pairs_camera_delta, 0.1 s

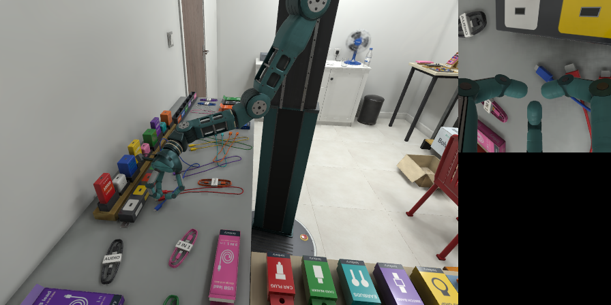R -221 151 779, -16 99 -1, 46 9 88, 19, tips 0 -19 137, 15 9 136, -15 9 136. Base. Camera 580, 1 -85 -53

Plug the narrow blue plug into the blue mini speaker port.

position x=+3 y=+2 z=-1 rotation rx=-2.3 ry=+1.4 rz=-1.4 grip=+1 thumb thumb_x=+0 thumb_y=+0 thumb_z=+0 index index_x=+0 index_y=+0 index_z=+0 middle middle_x=+1 middle_y=+0 middle_z=+0
